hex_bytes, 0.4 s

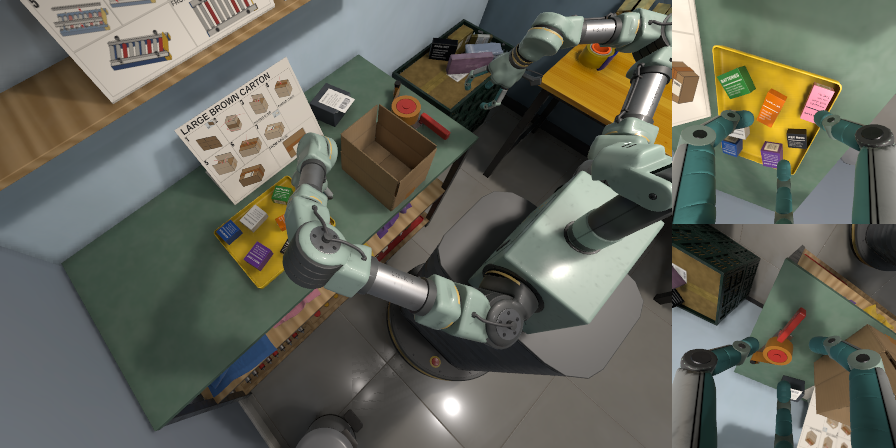R 406 732 753, -24 94 25, -73 0 -68, 65, tips 0 -40 147, 35 20 147, -35 20 146. L -129 812 437, -24 97 1, 97 24 -4, 77, tips 0 46 147, 40 -24 147, -40 -23 147. Base. Camera 1782, -4 91 40, 100 5 0

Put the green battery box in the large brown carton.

8127E17FC7F87FB8038AF80080080080080080080080080080081A7EF8097FF8007578008008008008008008008008008F394E77E
